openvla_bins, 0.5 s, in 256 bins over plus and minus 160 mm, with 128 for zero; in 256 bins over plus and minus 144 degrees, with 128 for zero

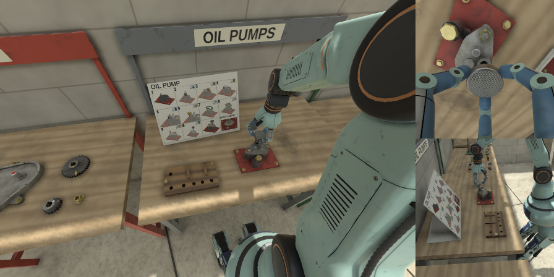R 227 -15 642, 0 61 79, -18 -78 60, 44, tips 0 -30 146, 26 15 146, -26 16 146. Base. Camera 633, 0 -61 -79

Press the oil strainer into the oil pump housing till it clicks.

128 130 128 128 128 128 52 128 128 128 128 128 128 128 128 128 128 128 128
